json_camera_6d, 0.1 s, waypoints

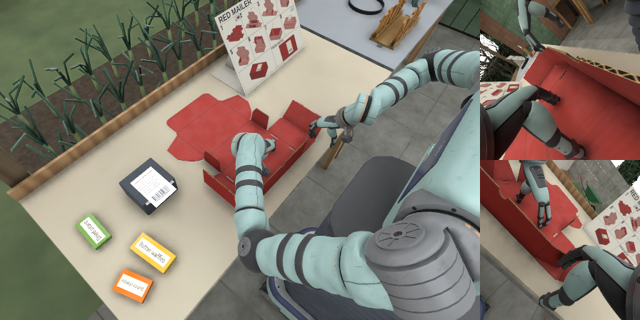R 270 -67 957, 8 61 79, -74 -49 46, 60, tips 13 3 105, 17 76 106, 4 75 105. L 79 -8 978, -10 45 89, -67 63 -40, 81, tips 13 10 103, 18 -88 105, 4 -89 105. Base. Camera 829, 3 -54 -84
{"right": {"position": [0.270, -0.067, 0.957], "rotation": [-0.664, 0.622, -0.415, -0.743, -0.488, 0.459], "gripper": 0.060, "thumb": [0.013, 0.003, 0.105], "index": [0.017, 0.076, 0.106], "middle": [0.004, 0.075, 0.105]}, "left": {"position": [0.079, -0.008, 0.978], "rotation": [0.738, 0.629, -0.244, -0.668, 0.630, -0.395], "gripper": 0.081, "thumb": [0.013, 0.010, 0.103], "index": [0.018, -0.088, 0.105], "middle": [0.004, -0.089, 0.105]}, "base": [0.000, 0.000, 0.000]}

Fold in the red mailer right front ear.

{"right": {"position": [0.260, -0.075, 0.962], "rotation": [-0.664, 0.621, -0.417, -0.745, -0.509, 0.431], "gripper": 0.061, "thumb": [0.013, 0.003, 0.105], "index": [0.017, 0.076, 0.106], "middle": [0.004, 0.077, 0.105]}, "left": {"position": [0.079, -0.002, 0.987], "rotation": [0.737, 0.626, -0.254, -0.667, 0.615, -0.420], "gripper": 0.081, "thumb": [0.017, 0.006, 0.104], "index": [0.018, -0.088, 0.105], "middle": [0.005, -0.090, 0.105]}, "base": [0.000, 0.000, 0.000]}
